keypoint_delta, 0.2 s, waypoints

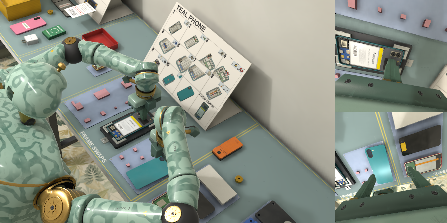R 92 1042 733, 0 100 0, 56 0 -83, 87. L 24 1114 989, 1 100 0, 79 -1 62, 0. Base. Camera 1145, 7 74 67, 99 -10 0

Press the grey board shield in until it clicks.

R501501502496500502502500495 L501501500498501498498500498 B500500500
